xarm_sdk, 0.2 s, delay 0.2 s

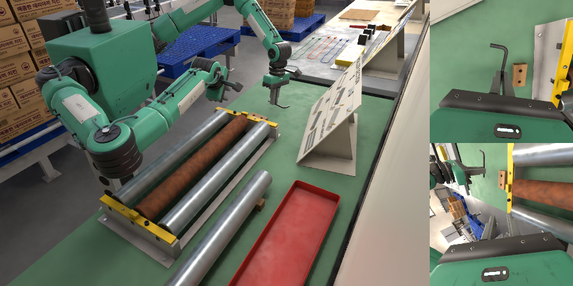R 483 86 1042, 0 71 -70, 1 -70 -71, 26. L 611 303 919, -2 -10 -99, -50 -86 10, 6. Base. Camera 856 -779 1517, -36 72 -59, 91 41 -6
right.set_servo_cartesian([483.4, 86.2, 1042.2, -134.7, -0.3, 0.2])
right.set_gripper_position(197)
left.set_servo_cartesian([610.9, 303.2, 918.5, 174.4, -1.8, -30.0])
left.set_gripper_position(44)
base.move(0.0, 0.0, 0.0)

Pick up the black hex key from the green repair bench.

right.set_servo_cartesian([483.7, 86.5, 1041.9, -134.7, -0.3, 0.1])
left.set_servo_cartesian([538.1, 223.8, 962.0, 158.1, -3.3, -17.6])
left.set_gripper_position(0)
